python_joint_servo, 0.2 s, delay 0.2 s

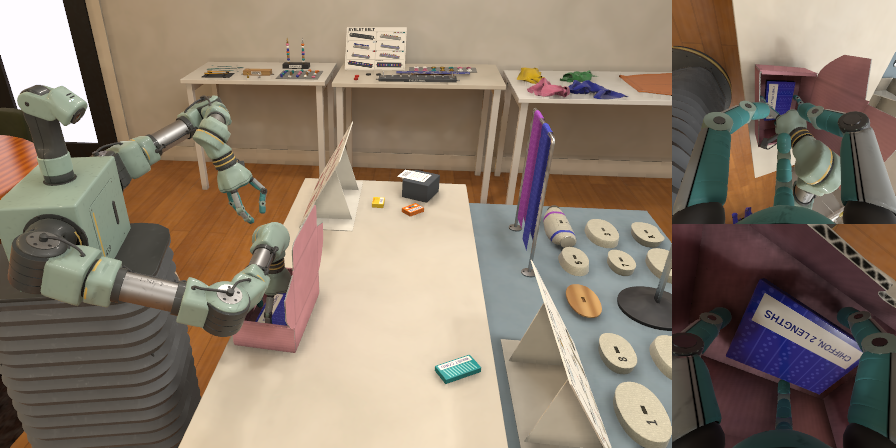R joints 68 6 -81 85 -151 116 145, 474 42 22, 0 -1 -100, 28 96 -1, 128, tips 0 -72 147, 63 36 147, -63 36 147. L joints 106 50 -87 137 -126 104 76, 420 181 260, 36 -10 -93, 88 38 30, 39, tips 0 28 146, 24 -14 147, -24 -14 147. Torso joints 342. Base. Camera 568 -1130 942, 5 87 -48, 100 -7 -2
right.servo_j([1.183, 0.099, -1.420, 1.490, -2.640, 2.019, 2.529])
right.gripper.move(0.128)
right.move_thumb(0.000, -0.072, 0.147)
right.move_index(0.063, 0.036, 0.147)
right.move_middle(-0.063, 0.036, 0.147)
left.servo_j([1.849, 0.876, -1.521, 2.383, -2.191, 1.814, 1.326])
left.gripper.move(0.039)
left.move_thumb(0.000, 0.028, 0.146)
left.move_index(0.024, -0.014, 0.147)
left.move_middle(-0.024, -0.014, 0.147)
torso.move(0.342)
base.move(0.000, 0.000, 0.000)

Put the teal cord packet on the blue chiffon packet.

right.servo_j([1.182, 0.104, -1.420, 1.494, -2.640, 2.018, 2.529])
right.move_thumb(0.000, -0.071, 0.146)
right.move_index(0.062, 0.036, 0.147)
left.move_index(0.024, -0.013, 0.146)
